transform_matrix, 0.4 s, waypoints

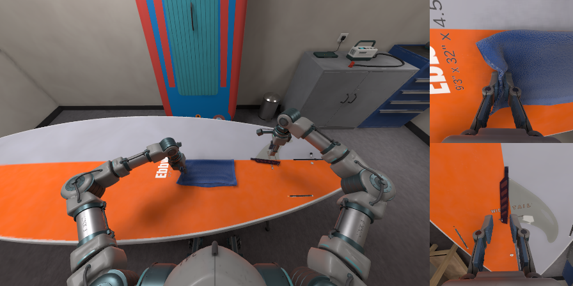R 553 -297 980, -1 0 -100, 99 -14 -1, 30. L 495 174 869, 0 -12 -99, -1 -99 12, 8. Base. Head 0 51. Camera 119 -1 1586, 62 0 -78, 0 -100 0
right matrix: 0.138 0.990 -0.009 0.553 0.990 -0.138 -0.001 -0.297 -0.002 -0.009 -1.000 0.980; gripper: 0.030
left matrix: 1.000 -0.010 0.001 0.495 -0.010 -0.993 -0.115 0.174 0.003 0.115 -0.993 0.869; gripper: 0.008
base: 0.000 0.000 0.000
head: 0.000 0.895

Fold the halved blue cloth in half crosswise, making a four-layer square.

right matrix: 0.138 0.990 -0.010 0.553 0.990 -0.138 -0.001 -0.297 -0.002 -0.009 -1.000 0.980
left matrix: 1.000 -0.010 -0.001 0.494 -0.010 -0.995 -0.103 0.150 0.000 0.103 -0.995 0.897; gripper: 0.005
